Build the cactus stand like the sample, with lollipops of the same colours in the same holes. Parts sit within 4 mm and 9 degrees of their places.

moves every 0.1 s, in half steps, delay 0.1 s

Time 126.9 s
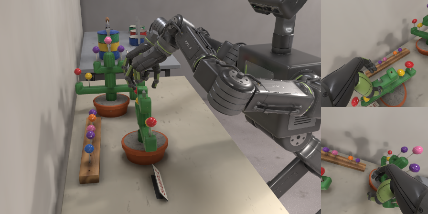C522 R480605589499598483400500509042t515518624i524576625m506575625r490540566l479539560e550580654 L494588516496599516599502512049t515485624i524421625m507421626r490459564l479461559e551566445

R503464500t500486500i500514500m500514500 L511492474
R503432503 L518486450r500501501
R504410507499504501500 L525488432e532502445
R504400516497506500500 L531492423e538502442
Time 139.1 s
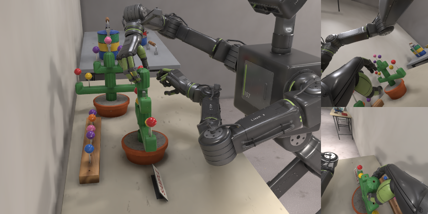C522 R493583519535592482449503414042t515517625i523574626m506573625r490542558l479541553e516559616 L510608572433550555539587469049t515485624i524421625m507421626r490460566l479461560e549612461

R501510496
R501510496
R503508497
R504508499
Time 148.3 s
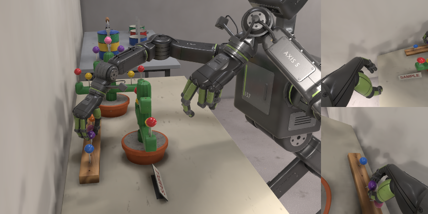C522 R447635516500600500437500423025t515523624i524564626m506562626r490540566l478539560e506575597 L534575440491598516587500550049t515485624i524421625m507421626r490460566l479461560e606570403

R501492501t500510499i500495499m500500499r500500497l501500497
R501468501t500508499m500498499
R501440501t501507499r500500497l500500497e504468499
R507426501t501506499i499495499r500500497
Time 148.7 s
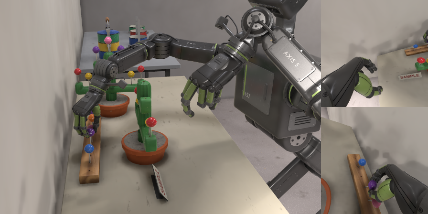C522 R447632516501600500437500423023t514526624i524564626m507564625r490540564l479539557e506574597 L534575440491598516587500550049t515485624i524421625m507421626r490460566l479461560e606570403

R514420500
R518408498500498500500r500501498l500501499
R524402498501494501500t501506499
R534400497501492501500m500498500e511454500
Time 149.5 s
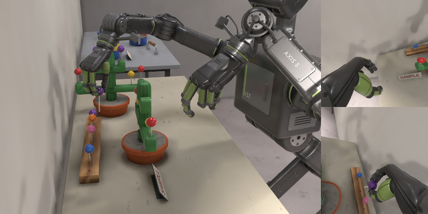C522 R459591514499600501443501418023t514526625i524563626m507564626r490541560l478540555e510556599 L534575440491598516587500550049t515485624i524421625m507421626r490460566l479461560e606570403

R575428490503484500500e517464503
R585440488503482500500
R593450488504480501500
R596464488504478501500
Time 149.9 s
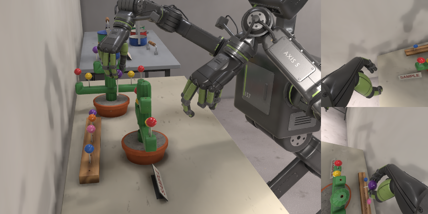C522 R476577511499600503454502411023t514526625i524563626m507564626r490541560l478540555e514548600 L534575440491598516587500550049t515485624i524421625m507421626r490460566l479461560e606570403

R596476488503478500500e513480507
R585492488503482500500e511484506
R565504491503488500500e506492503
R535504495500492500500
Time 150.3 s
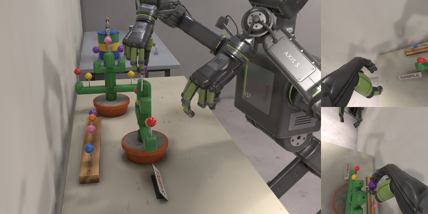C522 R493573509497600505466504406023t515526625i524563626m507564626r490541560l478540555e517544601 L534575440491598516587500550049t515485624i524421625m507421626r490460566l479461560e606570403

R511500500
hold
Rt502506499
L503498503
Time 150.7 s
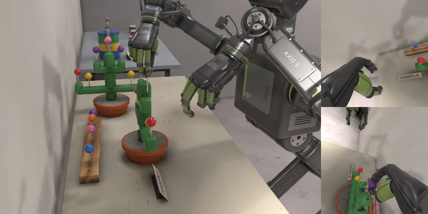C522 R498573508497600505469504405023t515526625i524563626m507564626r490541560l478540555e517544601 L533575440491598516587500550049t515485624i524421625m507421626r490460566l479461560e606570403

hold
hold
hold
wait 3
R493506490501500493500
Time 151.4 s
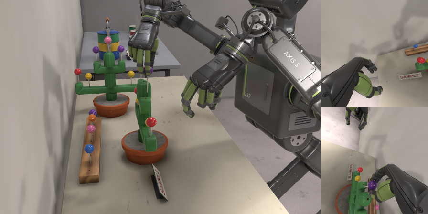C522 R498573508497600505469504405023t515525625i524563626m507563626r490541560l478540555e517544601 L534575440491598516587500550049t515485624i524421625m507421626r490460566l479461560e606570403

R486512480503500486500
R487514485503500489500
R494510494
R497508500
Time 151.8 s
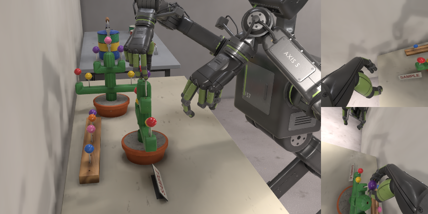C522 R495576505504600507470508405023t515525625i524563626m507563626r490541560l478540555e515545597 L534575440491598516587500550049t515485624i524421625m507421626r490460566l479461560e606570403

R499508501
R500510503
R500510503
hold
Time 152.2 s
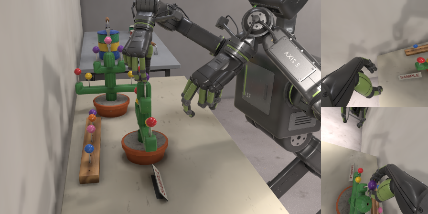C522 R495578504504600507470508405023t515525625i524563626m507563626r490541560l478540555e515546597 L534575440491598516587500550049t515485624i524421625m507421626r490460566l479461560e606570403

hold
hold
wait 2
R501498504
hold
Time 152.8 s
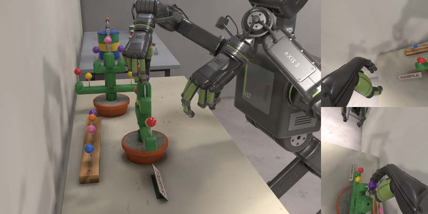C522 R495579504504600507470508405023t515525625i524563626m507563626r490541560l478540555e514547597 L534575440491598516587500550049t515485624i524421625m507421626r490460566l479461560e606570403

hold
hold
R504508499503500506500
R508516497507500513500
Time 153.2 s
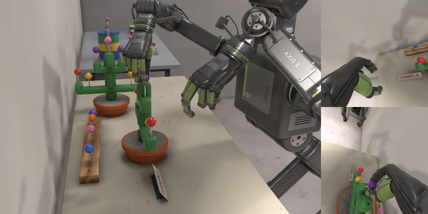C522 R495579505504600507470508405023t515525625i524563626m507563626r490541560l478540555e514547597 L534575440491598516587500550049t515485624i524421625m507421626r490460566l479461560e606570403

R510514496507500513500
R507510499504500507500
R504504501501500504500
R501500501
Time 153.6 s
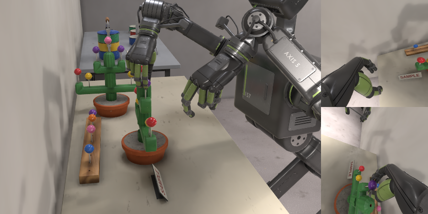C522 R496582504497599511469510405023t516525625i524563626m507563626r490541560l478540555e515545596 L534575440491598516587500550049t515485624i524421625m507421626r490460566l479461560e606570403

hold
Rt500506499
hold
hold
hold
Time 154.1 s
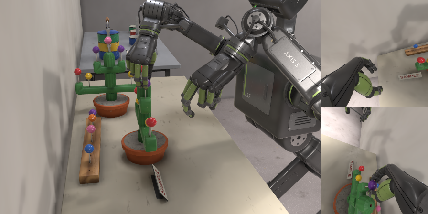C522 R496583504496599512469510405023t515525625i524563626m507563626r490541560l478540555e515545596 L534575440491598516587500550049t515485624i524421625m507421626r490460566l479461560e606570403

hold
R500500503
hold
hold
hold
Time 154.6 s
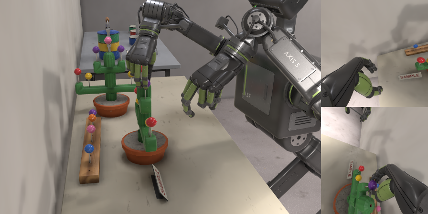C522 R496583504496599512469510405023t515525625i524563626m507563626r490541560l478540555e515545596 L534575440491598516587500550049t515485624i524421625m507421626r490460566l479461560e606570403

Rt500503499i499498499m500499499
Rt501500500i500500501m500499500
R503498503t500498500i500502500m500502500
Rt500496500i500504500m500505500
Rt500490500i500513499m500512500r500500501l500500501
Rt500492500i500512499r500500502l500500502
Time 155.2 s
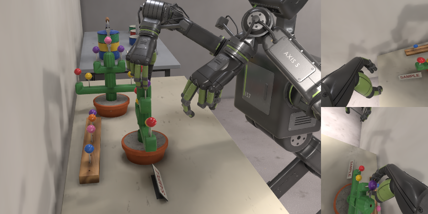C522 R496583504496599512469510405027t515523625i524565626m507565625r490541560l478540555e515545596 L534575440491598516587500550049t515485624i524421625m507421626r490460566l479461560e606570403

Rt500497500i500508500r500499504
Ri500502500r500499504l500500502
Rr500500502l500500502
Rr500500502
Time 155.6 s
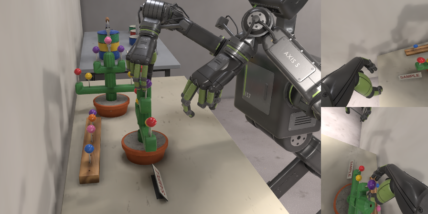C522 R496583504496599512469510405044t515517625i524576626m507575626r490540564l478540557e515545596 L534575440491598516587500550049t515485624i524421625m507421626r490460566l479461560e606570403

R501496501
R501494501
R501478501l501499501e507486496
R501456501
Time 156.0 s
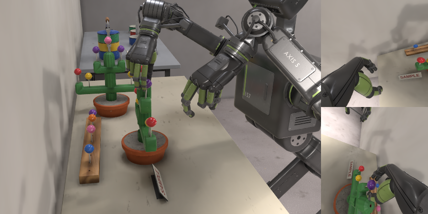C522 R496582504496599512469510405043t515518625i524576626m507576626r490540566l478540558e515545596 L534575440491598516587500550049t515485624i524421625m507421626r490460566l479461560e606570403

R503456500500500500500
R504478501
hold
R500498503
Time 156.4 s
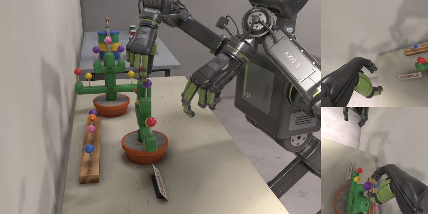C522 R496575503496599512469510405043t515518625i524576626m507576626r490540566l479539559e517542594 L534575440491598516587500550049t515485624i524421625m507421626r490460566l479461560e606570403

hold
hold
hold
R479494527499508499500t500496500i500504500m500505500
R455492551497518500500
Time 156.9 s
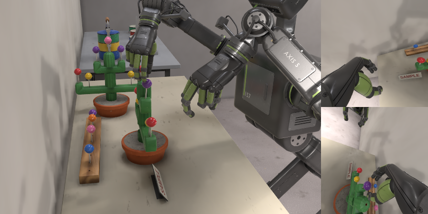C522 R496575503496599512469510405043t515518625i524576626m507576626r490540566l479539559e517542594 L534575440491598516587500550049t515485624i524421625m507421626r490460566l479461560e606570403

R441494568496528501500e507506549
R435498574496532501500e509508551
R433504577494532500500e509512548
R431510575494532500500
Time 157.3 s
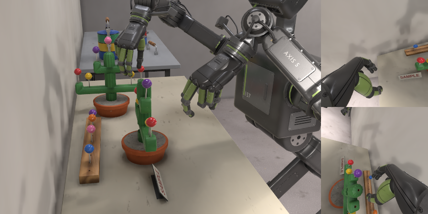C522 R484574516498600510452507413051t515514625i524580626m507580626r490540566l479539559e518544604 L534575440491598516587500550049t515485624i524421625m507421626r490460566l479461560e606570403

R433514574496530501500
R434520573496530501500
R435526571497530500500
R437532570497530500500e504518530
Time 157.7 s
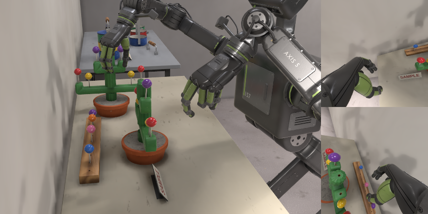C522 R471577530499600507435505424051t515514625i524580626m507581626r490540566l479539559e519549613 L534575440491598516587500550049t515485624i524421625m507421626r490460566l479461560e606571403

R437538570496530501500e504522530
R441542565496528501500e503524525
R444552563496526501500e500526523
R445560558496526501500
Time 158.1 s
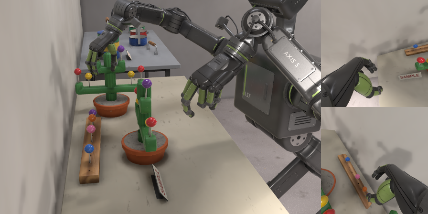C522 R455587547501600503418502443051t515514625i524580626m507581626r490540566l479539559e520554620 L534575440491598516587500550049t515485624i524421625m507421626r490460566l479461560e606571403

R451566553499524501500
R458574548499520501500
R465580538497518500500
R471586533497516500500
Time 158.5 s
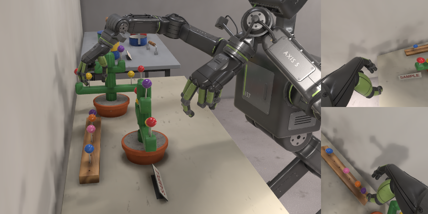C522 R444602559500600501409501458051t515514625i524580626m507581626r490540566l479539559e519561624 L534575440491598515587500550049t515485624i524421625m507421626r490460566l479461560e606570403

R482574521499508501500e497522506
R490558513
R497530506
hold
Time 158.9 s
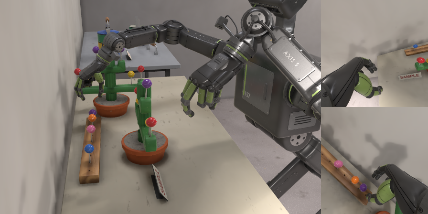C522 R439617564501600500406501465051t515514625i524580626m507581626r490540566l479539559e519566625 L533575440491598515587500550049t515485624i524421625m507421626r490460566l479461560e606570403

hold
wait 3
R501496499
hold
R501496499
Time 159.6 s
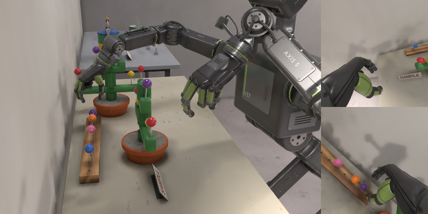C522 R439620564500600500407500464051t515514625i524580626m507581626r490540566l479539559e518567625 L534575440491598515587500550049t515485624i524421625m507421626r490460566l479461560e606570403

hold
hold
R503524494501502501500t500507500i500494500m500494500
R503550489
R503558491i500494500
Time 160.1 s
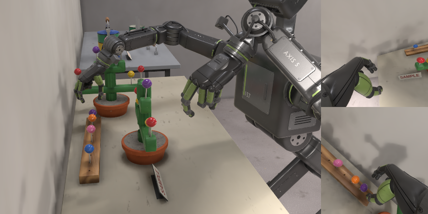C522 R439622564500600500406500465050t515515625i524579626m507580626r490540566l479539559e518567625 L534575440491598515587500550049t515485624i524421625m507421626r490460566l479461560e606570403

R503550497t500505500i500493500m500494500
R503538500t500505500i500494500m500494500
R501524501t500505500i500493500m500494500
R501510501t500505500i500493500m500494500
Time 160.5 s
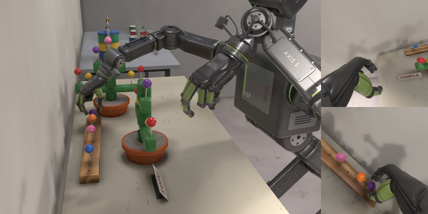C522 R439633562500600501406500465033t515522625i524570626m507571626r490540566l479539559e517572624 L533575440491598516587500550049t515485624i524421625m507421626r490460566l479461560e606570403

Rt500506500i500493500m500494500
Rt500506500i500493500m500494500
Rt500503499i499497499m500498499
Rt501507498i499496499m499497499r500500499
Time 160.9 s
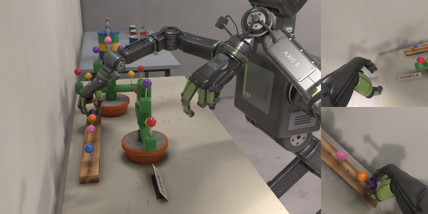C522 R439635563500600500406500465024t515526625i524564626m507566626r490540566l479539559e517572624 L534575440491598515587500550049t515485624i524421625m507421626r490460566l479461560e606570403

Rt501512497i499495498m499496498r500500497l500500498
Rt501515496i499494498m499495498
Rt501513497r500500497l501500497
R503492500i499493498m500494498r500500497
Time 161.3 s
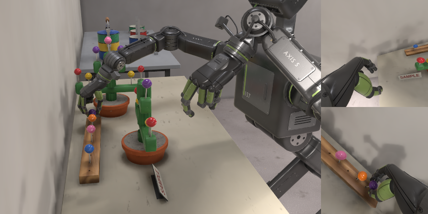C522 R439635563500600500406500465022t515527625i524563626m506565626r490540564l479539558e517572624 L534575440491598515587500550049t515485624i524421625m507421626r490460566l479461560e606570403

R503468500t501510497i499494498m500495498l501501498
R503442500t501509498r500500497l500500498e506474500
R507426499t501508499i499495499m500496499r500500497l500500498
R513420496t501508498i499496499r500501498l500500498
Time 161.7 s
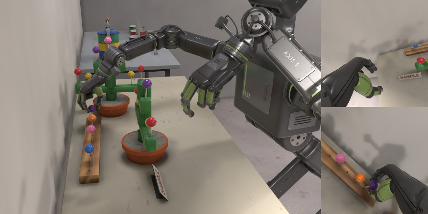C522 R439628563500600500406500465021t515527624i524562625m506565625r491540561l479540555e517570624 L533575440491598515587500550049t515485624i524421625m507421626r490460566l479461560e606570403

R518414490500498500500t500507498m500497499l500501499
R524406487500496500500t500507498r499502500
R532404484500494500500e510464499
R539406480501492501500i499497499e511460497
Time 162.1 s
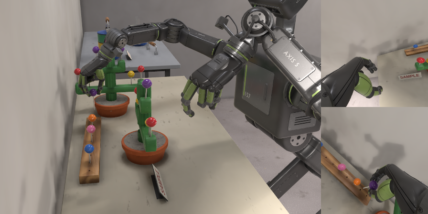C522 R442613561500600500407500464022t515527624i524563626m506565626r491541559l479540553e519564625 L534575440491598515587500550049t515485624i524421625m507421626r490460566l479461560e606570403

R546412476503490500500t501507499l500500501e511462494
R552416473503488500500r500500501
R558424467503488500500
R566430464503488500500
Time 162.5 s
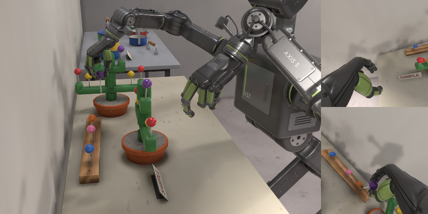C522 R452591555499600502410500457022t515527625i524563626m506565625r490542559l478541554e522556625 L534575440491598516587500550049t515485624i524421625m507421626r490460566l479461560e606571403

R573440460503486500500m500498499
R577450458503484500500
R580458456503482500500e511470491
R585466454503482500500e510470490
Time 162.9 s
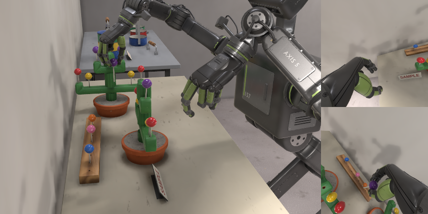C522 R467578547498600504414500448022t515527625i524563626m506565625r490541560l478541554e524550623 L534575440491598516587500550049t515485624i524421625m507421626r490460566l479461560e606571403

R586478453503484500500e507474487
R585488454503484500500e506478486
R573498460503486500500
R558502470503488500500
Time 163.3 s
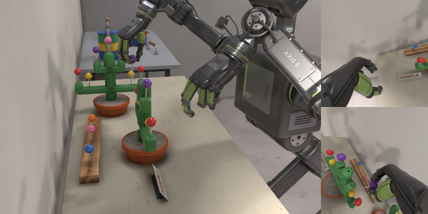C522 R483573537497600505421501439022t515527625i524563626m506565625r490541560l478541554e526544621 L534575440491598516587500550049t515485624i524421625m507421626r490460566l479461560e606570403

R531504486
hold
Rt500506498
hold
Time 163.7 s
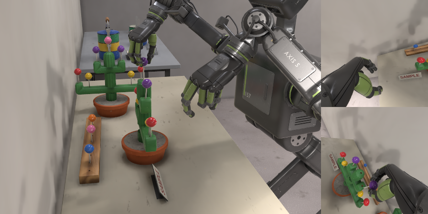C522 R493573532497600507425502434022t515527625i524563626m506565625r490541560l478541554e526542619 L534575440491598516587500550049t515485624i524421625m507421626r490460566l479461560e606570403

hold
hold
hold
hold
hold
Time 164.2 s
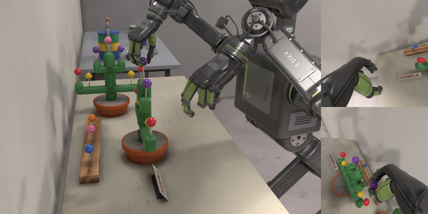C522 R493573532497600507425502434022t514527624i524563626m506565625r490541560l478541554e526542619 L534575440491598516587500550049t515485624i524421625m507421626r490460566l479461560e606570403

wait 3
R503506494496500501500
R501512487493500504500
R500514492
R499512499
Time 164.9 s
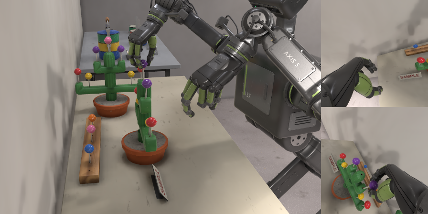C522 R493575530495600504425499434022t514527624i524563626m506565625r490541560l478541554e525543619 L534575440491598516587500550049t515485624i524421625m507421626r490460566l479461560e606570403

R497508503
R497508503
R499510501
R501510501
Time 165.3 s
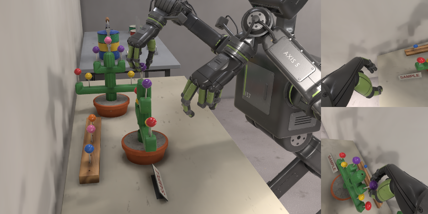C522 R492578530495600504425499434022t514527624i524563626m506565625r490541560l478541554e525544620 L534575440491598516587500550049t515485624i524421625m507421626r490460566l479461560e606570403

hold
R501500501
hold
hold
R500508497504500496500
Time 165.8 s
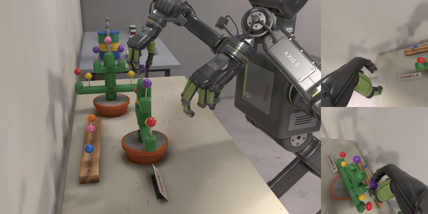C522 R492579530495600504425499434022t514527624i524563626m506565625r490541560l478541554e525545620 L534575440491598516587500550049t515485624i524421625m507421626r490460566l479461560e606570403

R497516494510500493500
R496514493511500494500
R497508494507500496500
hold
